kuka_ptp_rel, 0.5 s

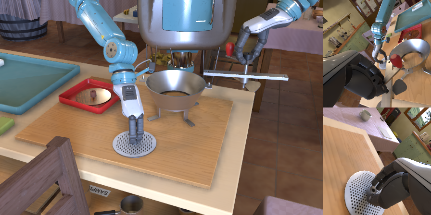R joints 79 27 -102 59 61 -34 41, 645 -200 41, 0 0 -100, 98 18 0, 21, tips 15 28 124, 21 65 125, 4 64 126. L joints 86 32 -79 71 113 -60 -43, 566 96 228, -4 -16 -99, -28 95 -14, 12, tips 15 -32 124, 21 -58 126, 4 -60 125. Torso joints 357. Base. Camera 1299 -175 521, -85 6 -52, 6 100 2

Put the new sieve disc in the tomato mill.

R: PTP_REL {A1 -1.00, A2 -0.87, A3 0.12, A4 -1.91, A5 0.26, A6 0.99, A7 -0.81}
R: GRIP(0.0)
R: SET_thumb({thumb_x 0.3, thumb_y 2.2, thumb_z 0.2})
R: SET_index({index_x 0.0, index_y -4.1, index_z 0.2})
R: SET_middle({middle_x 0.0, middle_y -4.4, middle_z -0.6})
L: PTP_REL {A1 -0.01, A2 -0.03, A3 0.00, A4 -0.07, A5 0.01, A6 -0.02, A7 -0.04}
L: GRIP(0.0)
